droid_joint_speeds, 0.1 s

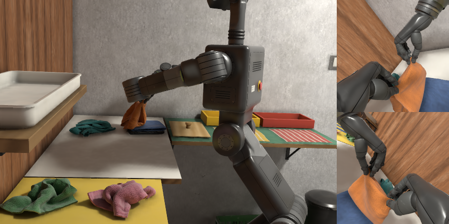R joints 67 53 -67 81 127 -50 -63, 552 -200 976, 16 39 -91, 35 83 42, 0, tips 16 37 124, 22 52 126, 4 52 127, -13 47 122, -28 49 109. L joints 71 1 -86 100 8 -97 86, 484 -119 976, 42 -2 -91, -90 4 -42, 1, tips 15 -39 126, 21 -55 127, 1 -55 128, -13 -47 121, -28 -49 109. Torso joints 314. Base. Camera -407 1384 1283, 44 -88 -20, -89 -46 5

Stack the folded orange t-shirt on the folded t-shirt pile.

[-0.21, 0.20, -0.01, 0.15, 0.15, 0.09, -0.23, 1.00, 0.000, 0.000, 0.000, 0.000, 0.000, 0.000, 0.000, 0.000, 0.000, 0.000, 0.000, 0.000, 0.000, 0.000, 0.000, -0.15, -0.16, -0.14, -0.05, -0.16, -0.08, 0.12, 1.00, 0.000, 0.000, 0.000, 0.000, 0.000, 0.000, 0.000, 0.000, 0.000, 0.000, 0.000, 0.000, 0.000, 0.000, 0.000, 0.001, 0.000, 0.000, 0.00]
